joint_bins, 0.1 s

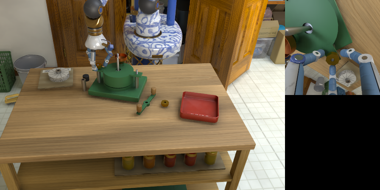R joints 32 33 1 88 -1 59 46, 493 -265 121, 0 0 -100, 23 -97 0, 44, tips 0 -30 146, 26 15 146, -26 15 146. Torso joints 524. Base. Camera 1601 -176 761, -80 8 -59, 8 100 2

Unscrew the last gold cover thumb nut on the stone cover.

122 128 119 128 134 128 168 80 128 128 128 128 128 128 128 128 128 128 128 128 128
